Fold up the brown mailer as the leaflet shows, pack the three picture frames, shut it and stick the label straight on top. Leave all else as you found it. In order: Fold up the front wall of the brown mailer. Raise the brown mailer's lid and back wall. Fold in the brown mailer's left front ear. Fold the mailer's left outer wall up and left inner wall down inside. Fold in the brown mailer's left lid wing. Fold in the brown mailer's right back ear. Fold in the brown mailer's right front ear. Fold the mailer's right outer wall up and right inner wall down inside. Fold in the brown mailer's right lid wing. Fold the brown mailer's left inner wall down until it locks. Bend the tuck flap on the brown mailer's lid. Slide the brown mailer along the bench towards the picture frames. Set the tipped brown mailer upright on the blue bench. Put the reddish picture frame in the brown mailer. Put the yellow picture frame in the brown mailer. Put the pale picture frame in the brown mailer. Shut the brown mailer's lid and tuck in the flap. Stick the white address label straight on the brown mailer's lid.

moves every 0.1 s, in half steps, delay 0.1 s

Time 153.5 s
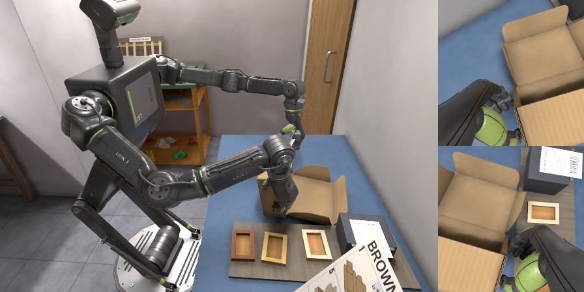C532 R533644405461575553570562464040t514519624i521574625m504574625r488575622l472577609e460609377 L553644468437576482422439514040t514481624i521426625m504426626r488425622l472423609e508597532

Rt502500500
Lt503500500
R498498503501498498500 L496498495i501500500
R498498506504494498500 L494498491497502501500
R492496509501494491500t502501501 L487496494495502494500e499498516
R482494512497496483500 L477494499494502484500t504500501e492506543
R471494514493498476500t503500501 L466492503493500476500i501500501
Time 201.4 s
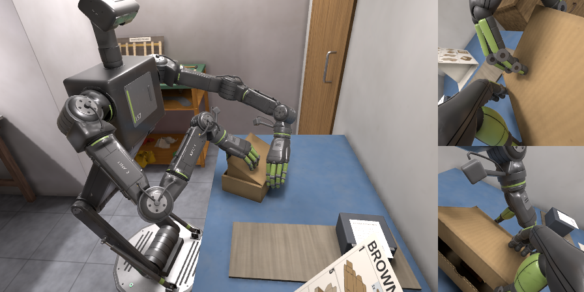C532 R513645449512598519597493477073t515500624i521587625m504589625r487585622l473587609e449629384 L542659445508600496544500590096t515512623i521395624m504394626r488393622l472396602e506602525

R496516502498502489500t500502501i500502500m500503500r500504500l500502499 Li500499500
R495514504t500500501i500504500m500506500r500505500l499506498
R495512504t500503501i500503500m500504500r500503500 Lt501499500i500501500m500501500r500501500l500501500
R494512505502500504500t500502501i500505500m500506500r500505500l500504498 L508480498t501489501i500513501m500512500r500512500l501509505
R493510507504498515500 L525454495t500487501i500515501
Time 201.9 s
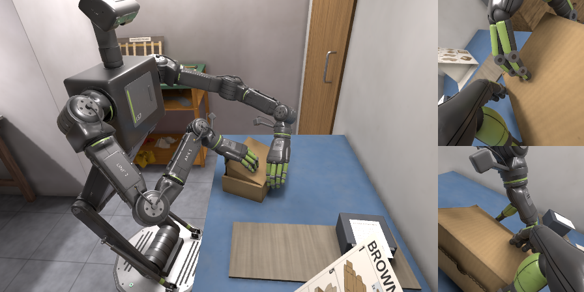C532 R512649450519597517596485476089t515493624i521596625m504599625r487596622l472596606e445632384 L542659445507600497544500590096t515511623i521396625m504395626r488395622l472397603e507602524

R494510505505496521500t501502501i500503500m500504500r500504500l500503499 L532438493t500485500i500513500m500511499r500510499l500506503
R497514505505494521500t501500501i500502500m501501501r500503500 L526440494t500487500i500511500m500511500r500511500l500511503
R499516504505494518500t500498500l500502499 L521444495t500487500i500512500m500512500r500512500l500512502
R498518506505496513500m501499502r501501500 L518444495t500486500i500512500m500512500r500512500l500513501
R498520506505498511500m501498502 L513458499t500488500i500512500m500512500r500512500
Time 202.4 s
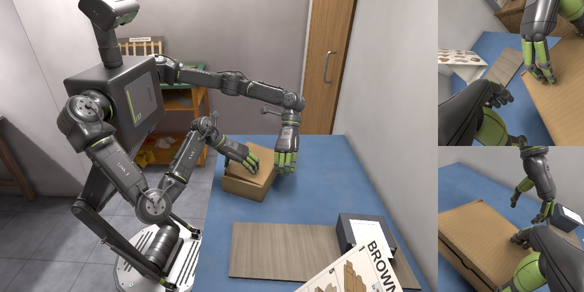C532 R511650451507598519597497478094t516493625i521600625m503604624r487601622l472600605e447631385 L549645443508600496544500590060t515490624i521417625m504413625r488413622l473414610e509595519

R497520505m501497502 L507480500t500490500i500512500m500512500r500512500l499509499
Rm502496502r500499500 Lt500491500i500505500m500512500r500512500l499510500
Rm502495502 Lt500498500i500505500m500505500r500505500l500505500
Lt500498500m500505500r500504500l500504500
Rm502494502 Lt500501500i500501500m500501500
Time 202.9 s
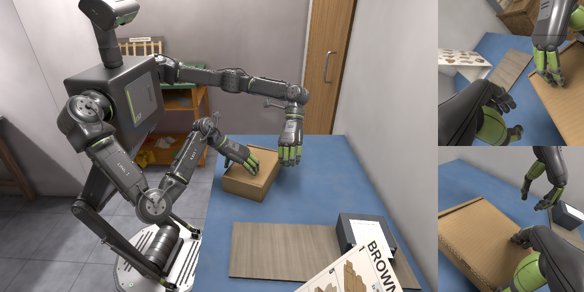C532 R511651451505598520597499477094t515493625i521600625m504604625r488601622l472601604e447631385 L551640443507600496544500590029t515475624i521431626m504431625r488431622l472429609e509592518

Lt501483496i500509498m501505499r500502500
Rm501493502 L501500503t500499500i500501500m500501500
Rm501492502 Lt501488497i500506498m500504499
Lt499506502i500496501m500499501
Rm501491502 Lm500499500
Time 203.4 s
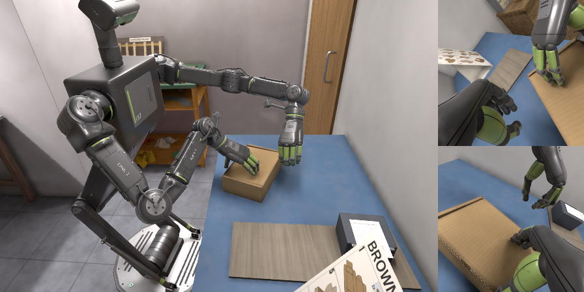C532 R511651451505598520597499477094t515493625i521600625m504603625r488601622l472601604e447631385 L551640443508600496543500590014t516466623i521438624m504435625r488433622l472431609e509592518

hold
R495508507t500495498i500506499m502497502r500506500l500504498
R495496507m502498502e507492497 L498498503
R495486507m502499502
R498486503
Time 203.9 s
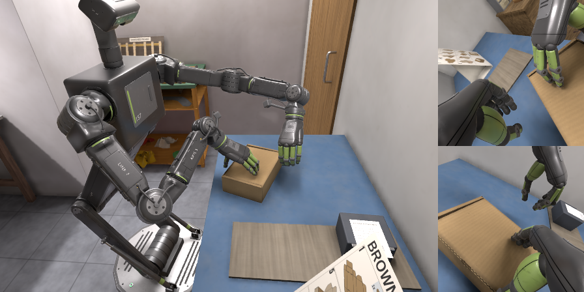C532 R511651451504598520597500478096t515490623i521605624m505603626r488606622l472604603e448631385 L551640443508600496544500590023t515472625i521434626m504434625r488433622l472431609e509592518

Rt500499500m499503499
Rm498504498
hold
hold
hold
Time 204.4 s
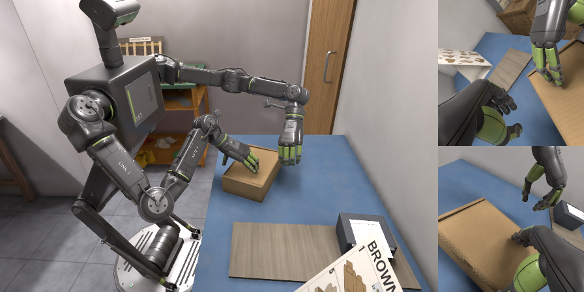C532 R511649452503598521598502478096t515488623i521606624m504606625r488607621l472604602e448630385 L551640443508600496543500590023t515473625i521434626m504434625r488433622l472431609e509592518

hold
R500498500
hold
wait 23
R498476496498490499500 L495496543504490501500
R500458490499482497500 L493494585510482500500e500494592
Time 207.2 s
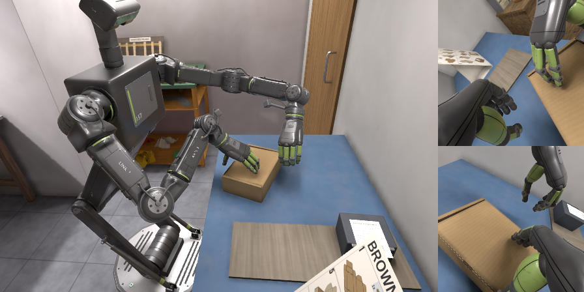C532 R511649452502598521598502479096t515488623i521606624m504606625r488607621l472604602e448630385 L551640444507600497543500590023t515473625i521434626m504434625r488433622l472431609e509592518

R502466487501474496500 L493494606512478501500
R503484485502466494500 L489494604512478501500
R504492481500462493500 L490494603512478501500
R503494478500462493500 L492494601513478502500
R503492478502464494500 L492494601512478503500
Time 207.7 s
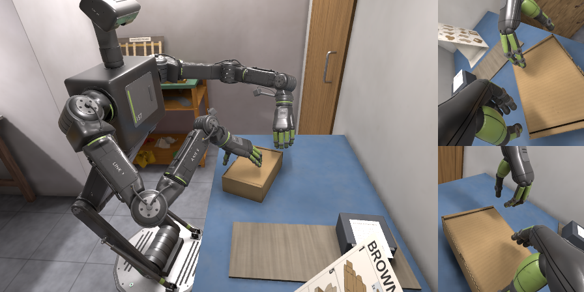C532 R512643447501598522599497512096t515488623i521606624m504606625r488607621l472604602e446624374 L549639475507599510522488597023t515473625i521434626m504434625r488433622l472431609e505591548

R503492478502464494500 L492494601513478502500e472484573
R505492479502464494500 L492494601512478501500e469484571
R504492481500464493500 L492494601512478501500e468484565
R502494479500464493500 L492496601513478502500e468484558
R502494479502464494500 L494494600513478502500
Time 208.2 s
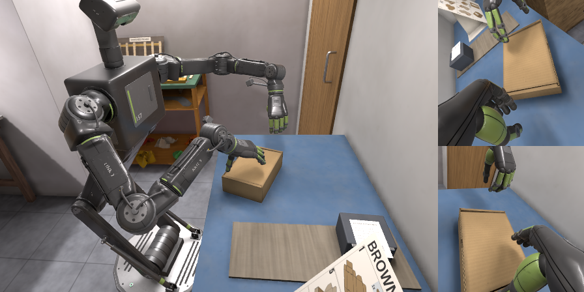C532 R513641442499597523591491541096t515488623i521606624m504606625r488607621l472604602e443620368 L547638500503598521503479598023t515473625i521434626m504434625r488433622l472431609e498587564

R505492479502464494500 L494494600512478501500
R505492479499464494500 L492494601512478501500
R502492479499462494500 L492494601513478502500
R502494479502462494500 L492494601513478502500
R503494478502464494500 L493494599512478501500
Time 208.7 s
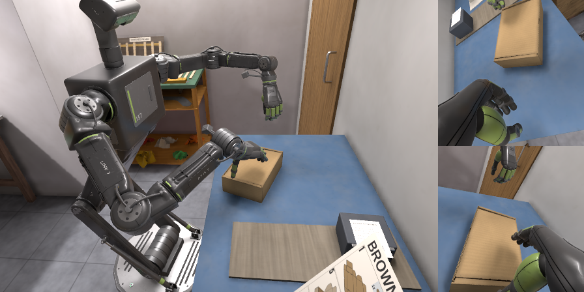C532 R515640437496597523571487569096t515488623i521606624m504606625r488607621l472604602e443616364 L546637528496595532484468593023t515473625i521434626m504434625r488433622l472431609e488584579

R502492479500464493500 L493494599512478501500
R504492481500462493500 L493494602513478502500
R502494482502466494500 L493494602513478502500
R501494488501478496500 L492494601512478501500
L492494601512478501500
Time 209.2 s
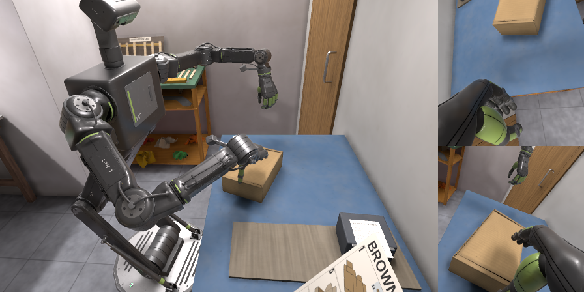C532 R516639432495597522544482588096t515488623i521606624m504606625r488607621l472604602e446613365 L544636559486590541464457583023t515473625i521434626m504434625r488433622l472431609e476581589

L492494601513478502500
L493494599514478500500
L494494600513478499500
L494494600512478501500
L493494602512478501500
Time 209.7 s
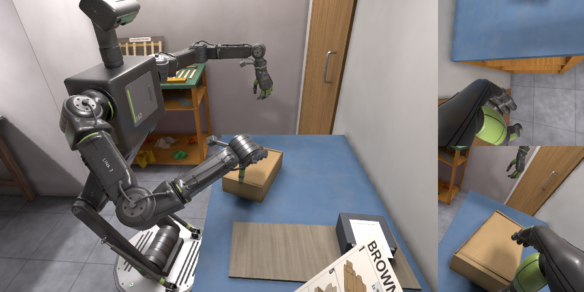C532 R516638432495597522543482588096t515488623i521606624m504606625r488607621l472604602e446613365 L542635587476585547449448568023t515473625i521434626m504434625r488433622l472431609e470580593

L492494601513480502500
L492494601513480502500
L493496592512480501500e507494497
L495496557508488498500
hold
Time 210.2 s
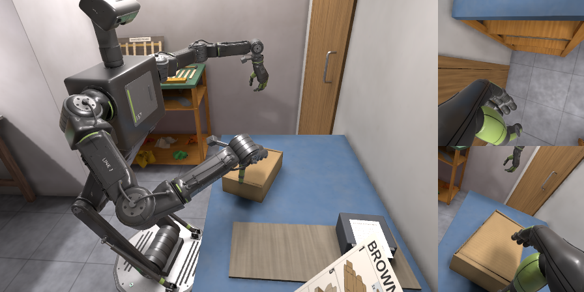C532 R516638432495597522543482588096t515488623i521606624m504606625r488607621l472604602e446613365 L540634611467580550439442553023t515473625i521434626m504434625r488433622l472431609e470579593

hold
L498496496500500500500
hold
R498498499
hold
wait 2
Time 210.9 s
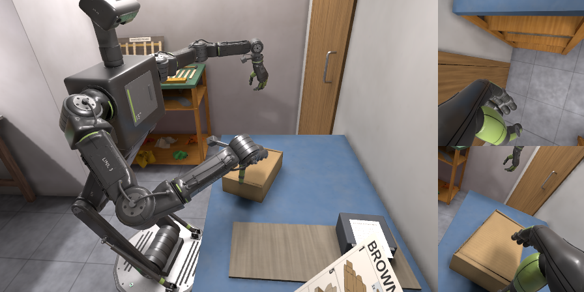C532 R516639432495597522544482588096t515488623i521606624m504606625r488607621l472604602e446613365 L540634612467580551438441553023t515473625i521434626m504434625r488433622l472431609e470578593

L496494495
hold
L497496498
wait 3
B501497493
B504493481
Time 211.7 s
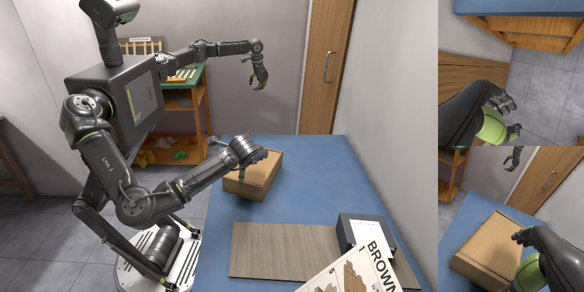C532 R516639432495597522543482588096t515488623i521606624m504606625r488607621l472604602e446613365 L540634611467580551438441553023t515473625i521434626m504434625r488433622l472431609e470578593

B507487466
B509481452
B511477441
B512474433
B513472429
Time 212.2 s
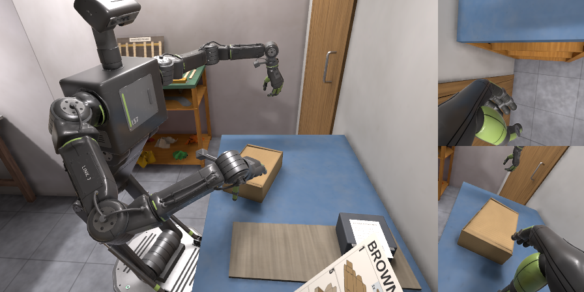C532 R511639408498597522555483581096t515488623i521606624m504606625r488607621l472604602e431613352 L559634583474580555446441561023t515473625i521434626m504434625r488433622l472431609e487578574

B513471427
B512472428
B511473433
B511476441
B509481451
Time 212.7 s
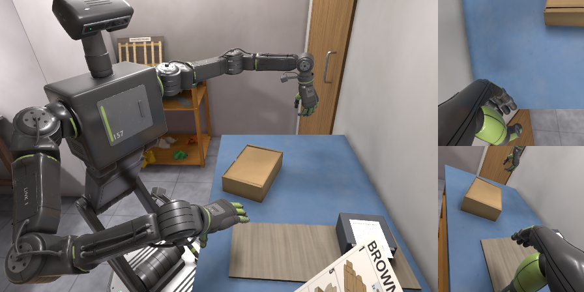C532 R491639367504597523575482564096t515488623i521606624m504606625r488607621l472604602e399613333 L584634522490580560464441573023t515473625i521434626m504434625r488433622l472431609e511578533

B507487464
B504492478
B502497491
B503498490
B508495478
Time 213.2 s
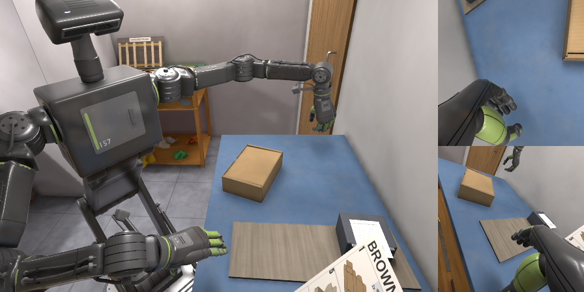C532 R478639350507597522582482555096t515488623i521606624m504606625r488607621l472604602e384613328 L589634493497580560473441576023t515473625i521434626m504434625r488433622l472431609e519578513

B514491462
B519488449
B523486439
B525484432
B526483428
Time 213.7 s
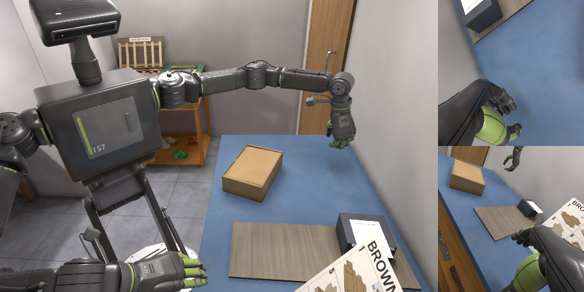C532 R465639331510597520589482542096t515488623i521606624m504606625r488607621l472604602e369613323 L596634456506580560485441580023t515473625i521434626m504434625r488433622l472431609e530578486

B526483427
B525483429
B523484435
B520487444
B516490455
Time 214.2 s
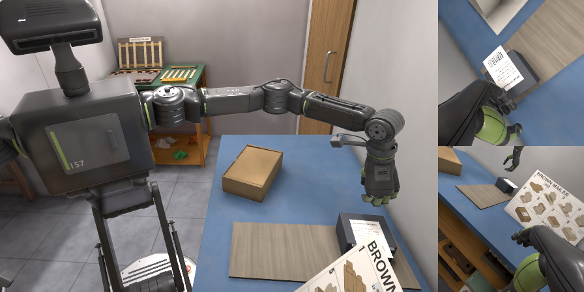C532 R436639302515597517597482517096t515488623i521606624m504606625r488607621l472604602e341613320 L595634389521580557506441581023t515473625i521434626m504434625r488433622l472431609e539578436

B511493468
B506496483
hold
hold
hold
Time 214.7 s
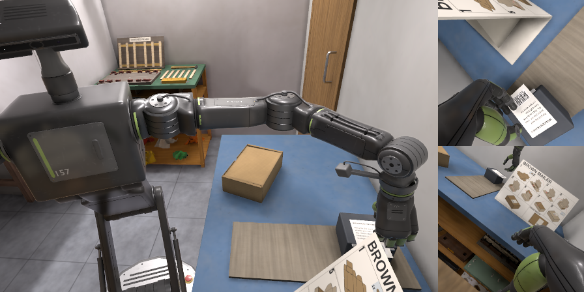C532 R423639294517597516598482507096t515488623i521606624m504606625r488607621l472604602e330613321 L590634364527580554514441580023t515473625i521434626m504434625r488433622l472431609e538578416

hold
hold
hold
hold
hold
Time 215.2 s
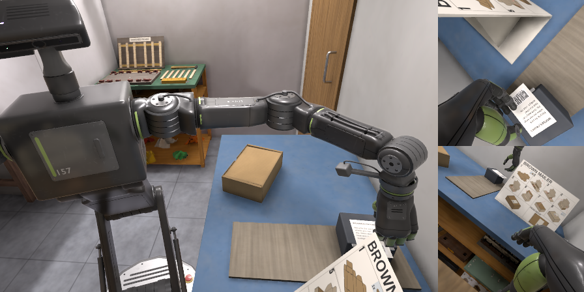C532 R423639294516597516598482507096t515488623i521606624m504606625r488607621l472604602e330613321 L590634364527580554514441580023t515473625i521434626m504434625r488433622l472431609e538578416

hold
hold
hold
hold
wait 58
L492520466
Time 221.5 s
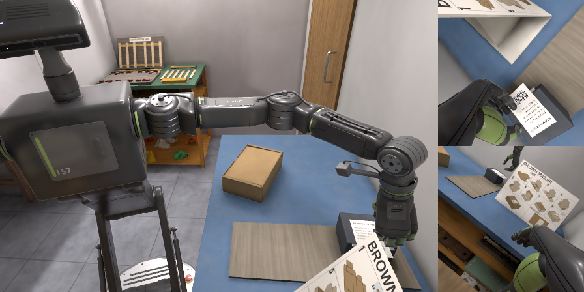C532 R423639294516597516598482507096t515488623i521606624m504606625r488607621l472604602e330613321 L590634364527580554514441580023t515473625i521434626m504434625r488433622l472431609e538578416

L489544434
L490558437
L493558464r500501500l500501500
L497548493
L501534513498502499500
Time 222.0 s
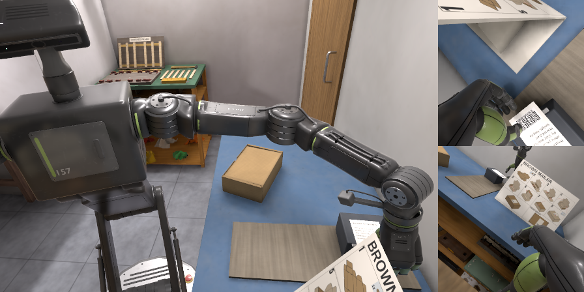C532 R423639294516597516598482507096t515488623i521606624m504606625r488607621l472604602e330613321 L589645352527580554514441579024t515473625i521434626m504434625r488433622l472431609e538583404

L503518524t500499500
L501508527
L500500517
hold
L497496501
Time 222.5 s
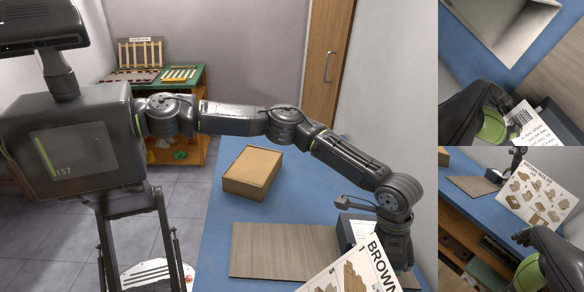C532 R423639294516597516598482507096t515488623i521606624m504606625r488607621l472604602e330613321 L590651357528580554515441580023t515472625i521434626m504434625r488434622l472432609e538584407

Lt500494500i500506500m500504500r500505500l500505500
hold
Lt500494500i500506500m500504501r500505500l500505500
Lt500495500i500506500m500504501r500505500l500505500
Lt500495500i500506500m500505500r500505500l500505500
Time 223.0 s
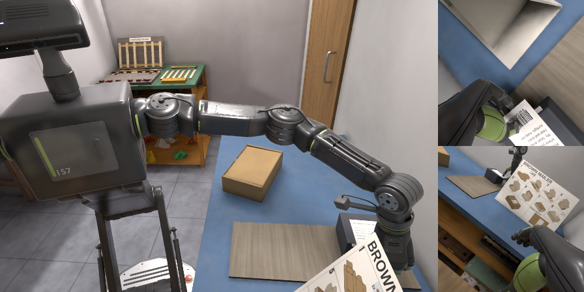C532 R423639294516597516598482507096t515488623i521606624m504606625r488607621l472604602e330613321 L590651357528580554515441580011t515466625i521440626m504438626r488439622l472437609e538584407

Lt500500499i500507499m500506499r500505500l500505500
Lt500500499i500504499m500506499r500506500l500505500
Lt501493498i500504498m500501499r500506500l500506500
Lt501486496i500505498
Lt502482495i500507498m500501499
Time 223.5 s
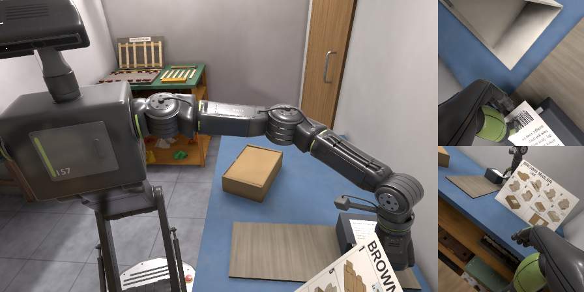C532 R423639294516597516598482507096t515488623i521606624m504606625r488607621l472604602e330613321 L589651357528580554515441580005t515465624i521444625m504444625r488448622l472446609e538584407

L498496503i499509497m500503499
L497482498i499510497
L496466495
L496452492m501503499
L493438488m501503499r500501500l500501500
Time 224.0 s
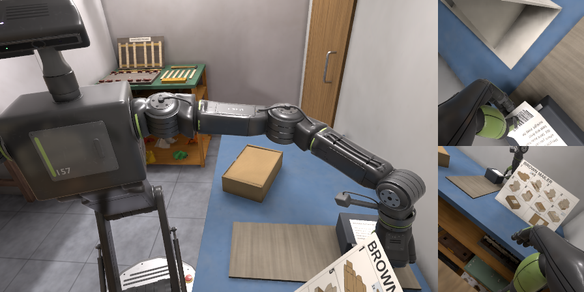C532 R423639294516597516598482507096t515488623i521606624m504606625r488607621l472604602e330613321 L590648357527579554515441579000t515459624i521448625m504444625r488449622l472447609e538583408

L495426489m500504498
L495416489
L494412491i500507497
L496418492
L496448495
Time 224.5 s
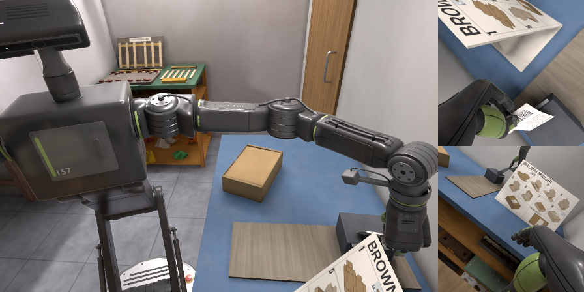C532 R423639294516597516598482507096t515488623i521606624m504606625r488607621l472604602e330613321 L589629353528580553515442580000t515458623i521447625m504445624r488450622l472448609e538579406

hold
hold
hold
hold
hold
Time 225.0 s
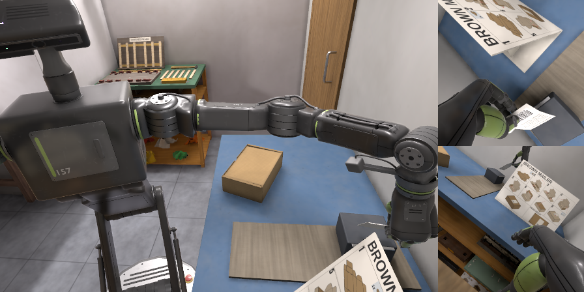C532 R423639294516597516598482507096t515488623i521606624m504606625r488607621l472604602e330613321 L589622352528580554515441580000t515458623i522448625m504445624r488450622l472448609e538578404

hold
B499500501
B493503510
B483507525
B471511542
